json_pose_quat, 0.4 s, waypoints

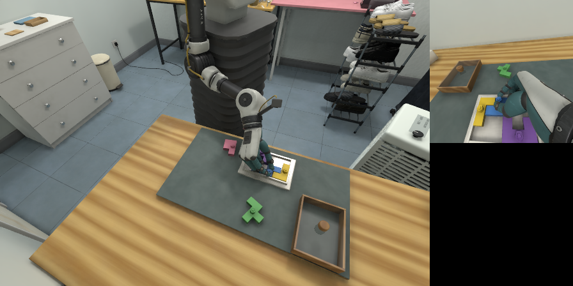R 489 -348 47, 67 12 -73, 15 -99 -2, 4, tips 16 32 124, 16 58 126, 6 44 68, -10 41 60, -21 40 54. Base. Camera 632 -685 569, -49 43 -76, 69 73 -4
{"arm": {"position": [0.489, -0.348, 0.047], "rotation": [0.038, -0.929, -0.067, -0.362], "gripper": 0.004, "thumb": [0.016, 0.032, 0.124], "index": [0.016, 0.058, 0.126], "middle": [0.006, 0.044, 0.068], "ring": [-0.010, 0.041, 0.060], "little": [-0.021, 0.040, 0.054]}, "base": [0.000, 0.000, 0.000]}

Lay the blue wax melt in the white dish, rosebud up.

{"arm": {"gripper": 0.007, "thumb": [0.016, 0.029, 0.124], "index": [0.016, 0.061, 0.126], "middle": [0.006, 0.044, 0.067]}}
